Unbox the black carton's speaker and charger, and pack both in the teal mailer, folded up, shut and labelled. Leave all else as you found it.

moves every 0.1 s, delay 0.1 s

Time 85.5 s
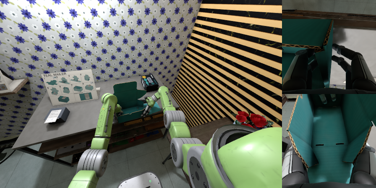C544 R501672377427564477470500595126t518431648i518574646m482564649r482436649e546612316 L451666362496596526405504470012t519514644i518486642m482487644r482515644e452621270

Rt500511502m500487501r500511501 Lt500496498i500501499r500496498
Rt500508502i500489504m500491502r500505501 Lm500501499
Rt500506502i500493503m500496501r500501500 Lt500495498m500502499r500495498
Rt500504501i500496501m500499500r500497499 L500499499500500499500t500500501i500500502m500502500r500497500
Rt500503501i500498501m500501500r500496499 L498499499501500497500t500494498i500511498m500512496r500487496
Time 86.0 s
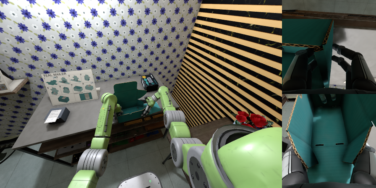C544 R501672377427564477470500595126t518431647i518573646m482563648r482438649e547612316 L451666362497597526405505470012t519514643i518486642m482487643r482515643e452621270

Rt500502501i500499501m500502500r500495499 L497498499502500496500t500487495i500520492m500522490r500478490
Rm500503499r500494498 L496498498502500495500t500491497i500513495m500513495r500485494
Rt500502501i500499501m500504499 L495498498502500495500t500494498i500507497m500509496r500489495
Rt500501500i500499500r500499500 L494498497502500495500m500510496r500489496
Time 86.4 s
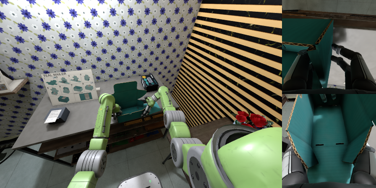C544 R501672377427564477470500595126t518430647i518575646m482564648r482435648e546612316 L451666362501596527405509470005t519512643i518491642m482491643r482511643e451621269

R499501498m500501500 L494498497502500495500i500509496m500512494r500488495
R499501498t500499500i500500499m500498501 L495498497501500495500t500492497i500513494m500516493r500486494
R499501498i500501499m500499500 L496499498501500496500t500490495i500516492m500519490r500484492
R499502497t500498500i500502499m500500501r500499500 L496499498501500497500t500489495i500517491m500520489r500483491
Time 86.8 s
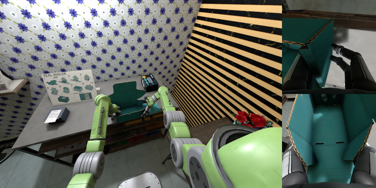C544 R501672377427564477470500595126t518430647i518575645m482566648r482432648e546613316 L449666362509595530406518470006t519512643i518490643m482489644r482510643e449622267

R499502497t500497500i500503499m500502501r500498501 Lr500483492
Rt500497500i500504499m500502501r500497501 Lm500521489r500484492
Rt500496499i500504498m500504500r500497500
hold
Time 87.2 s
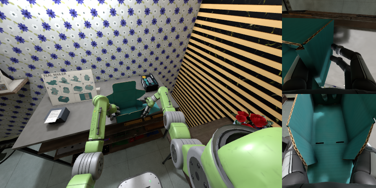C544 R501672376427564477470499595126t518427647i518578644m482567649r482430648e546613315 L448666361511595530407520471005t519511643i518490643m482489644r482510643e448622267

Rm500505499
L499500499500499501500
Ri500498501m500505498 L499503499499499505500
Ri500497502m500505498 L500505499498500508500
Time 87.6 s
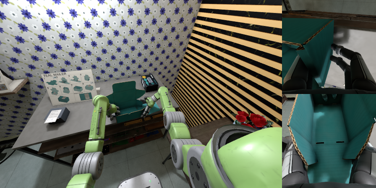C544 R501672376427564478470499595126t518424646i518581643m482569649r482428648e546613315 L448666362510595530407520470005t519511643i518490643m482489644r482510643e448622267

Ri500496502 L500506499497500509500
Ri500497502 L500506499497500509500
L500506499498500509500
L499506498498500507500t500490495i500516492m500518490r500482491
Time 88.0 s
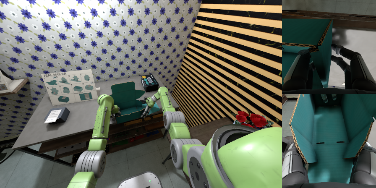C544 R501673376427564477470499595126t518424646i518577645m482571648r482428648e546613315 L448669361499596526405507470004t519511643i518491642m482491643r482511643e450622269

L499506498499500504500m500517491
Ri500499500 L498506498r500481491
L498506498m500516492r500480490
Rm500501500 L498508498i500515493
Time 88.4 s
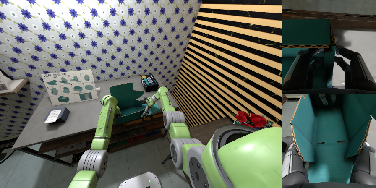C544 R501673376427564477470500595126t518424646i518576645m482572648r482428648e546613315 L448671361492597525405500469004t519511643i518491642m482492642r482512644e452622269

L497511498
Rm500499500 L496513497
Rm500498500 L496516497
L496518497
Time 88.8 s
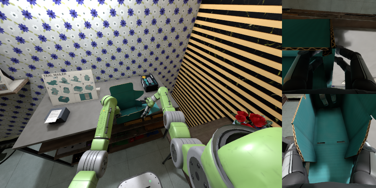C544 R500672377427564477470500595126t518424646i518576645m482573648r482428648e546613317 L447672362492596526405500469004t519510643i518491641m482492642r482511643e451623270

Rm500498501 L496520497
L496521497
L496521497
Ri500499501
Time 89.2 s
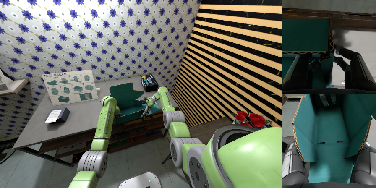C544 R500672377427564477470500595126t518424646i518576645m482571648r482428648e545613317 L446672363492596527405500469004t519509642i518490641m482491642r482510642e451623270

Lr500483493
hold
Rm500499500 L496518496t500495498i500513495m500514494r500486495
L496520496t500497499i500510497m500512496r500489496
